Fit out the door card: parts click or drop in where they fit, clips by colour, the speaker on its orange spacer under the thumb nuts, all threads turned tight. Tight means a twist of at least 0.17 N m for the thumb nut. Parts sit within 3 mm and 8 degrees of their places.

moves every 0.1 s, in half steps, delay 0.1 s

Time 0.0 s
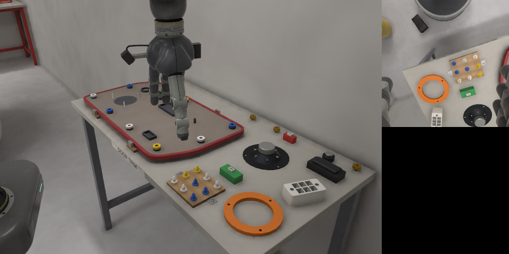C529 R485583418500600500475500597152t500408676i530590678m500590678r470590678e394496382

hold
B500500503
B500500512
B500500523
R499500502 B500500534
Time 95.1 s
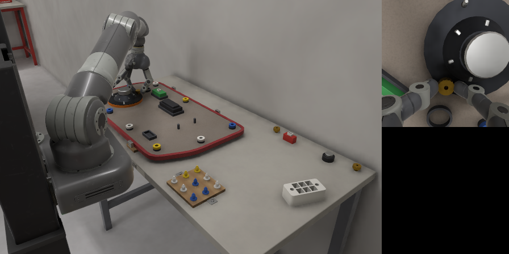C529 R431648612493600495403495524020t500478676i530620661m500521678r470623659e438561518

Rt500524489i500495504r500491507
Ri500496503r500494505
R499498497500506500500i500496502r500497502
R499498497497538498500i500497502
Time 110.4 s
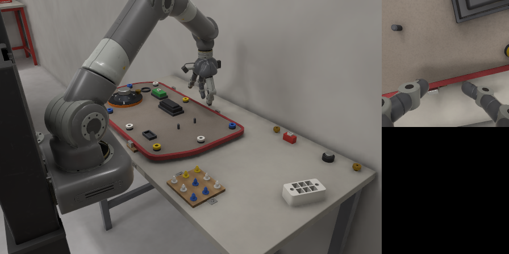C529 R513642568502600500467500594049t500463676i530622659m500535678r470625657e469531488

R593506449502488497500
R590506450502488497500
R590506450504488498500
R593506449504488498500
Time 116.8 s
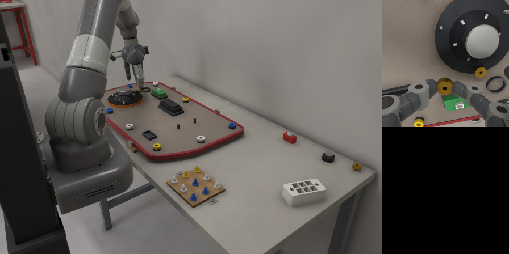C529 R434632594508599507466496594018t500477675i530595676m500519677r470595677e436526497

R404502540500504500500
R404508540500504500500
R408516540502504501500
R424526533502504501500
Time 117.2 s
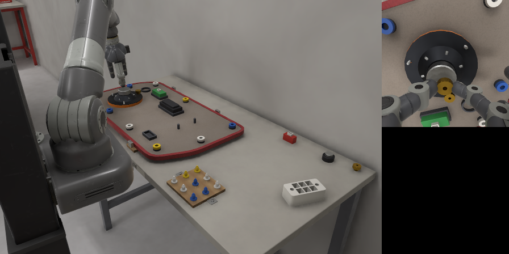C529 R412634603508599507469496595018t500477675i530595676m500519677r470595677e425534505

R441534524502504501500
R464536514
R484530507
R496516502t500515494i500499500m500477490
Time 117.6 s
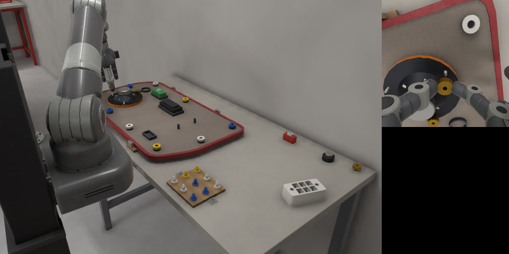C529 R401641608508599506471496596018t500477675i530595676m500519677r470595677e418544511

R500504500t500510497m500485495r500499500
Rt500507497m500489496
hold
hold
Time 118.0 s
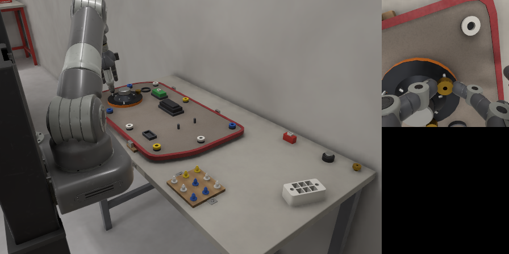C529 R401643608508599507471496596019t500477675i530594676m500519678r470593677e418545511

R503504499i500501500r500501500
R503510499
R503512499
R500512500
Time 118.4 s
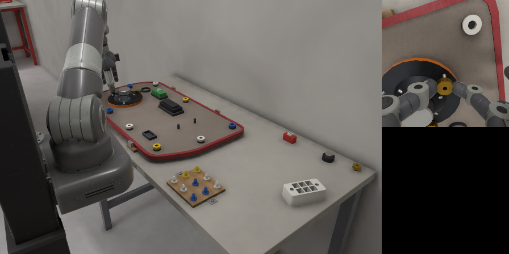C529 R401644608508599507471495596020t500477675i530595676m500519678r470595677e418545511

R498512499499500502500
R500510500
R502506501
R501502498
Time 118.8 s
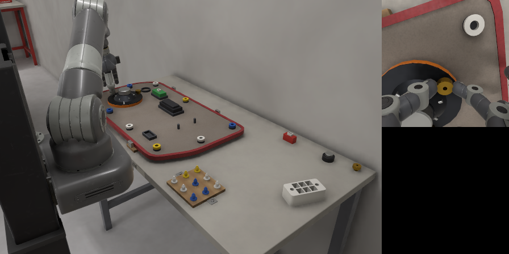C529 R401647608507600506471496596020t500477675i530595676m500519678r470595677e418546512

hold
R501500498t500508498
Rt500510497m500485494
Rt500508497i500499500m500487495r500499500
Rt500506498m500491497
R500498500t500502499i500501500m500497499r500501500
Rt500499500i500501500m500501500r500501500
Rt500498500m500502500
R501496498497500501500t500497500m500503500
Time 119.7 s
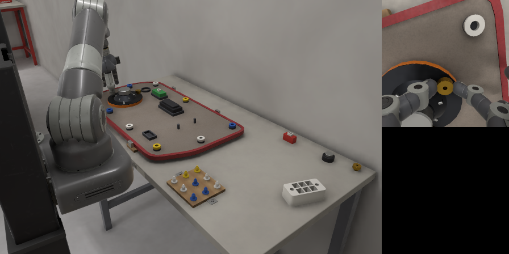C529 R401647608507600507471496596021t500476675i530595676m500521678r470595677e418546512

R500488500492500507500
R502484501488506514500
R503490499491538511500i500507497m500502500r500507496
R502496501497574505500i500517491r500516491
